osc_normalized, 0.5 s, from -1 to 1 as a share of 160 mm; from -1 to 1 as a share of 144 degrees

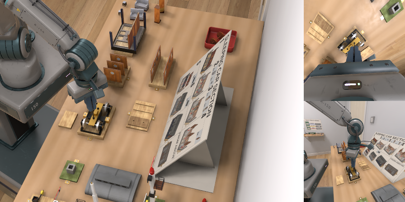R 452 -56 109, 0 0 -100, -34 -94 0, 2. Camera 1103 -671 1190, -36 52 -77, 83 55 -1

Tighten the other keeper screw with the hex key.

[0.000, 0.000, -0.021, -0.001, 0.000, -0.042, 1.00]
